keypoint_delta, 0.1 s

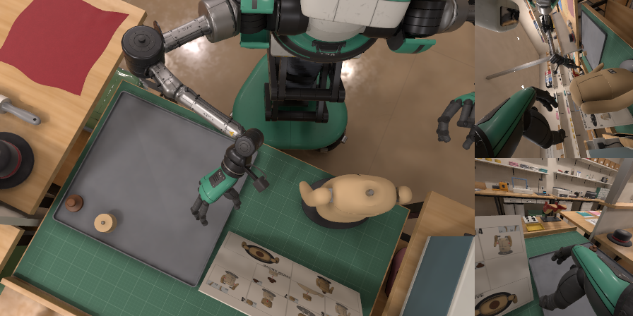R -41 994 62, 10 86 -49, -92 -10 -37, 76, tips 14 2 125, 24 92 126, 6 93 125, -10 40 66, -21 39 60. L 499 853 218, -29 28 -92, 94 26 -21, 46, tips 15 -17 125, 24 -77 126, 6 -78 125, -10 -40 66, -21 -39 60. Base. Camera 1187, 0 98 20, 100 0 0

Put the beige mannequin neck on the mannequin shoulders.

R451523504497494479481494498t501499500m500500500r500500500l501500500 L500500499505502499496500501t500500500m500501500r500500499l500500499 B500500500
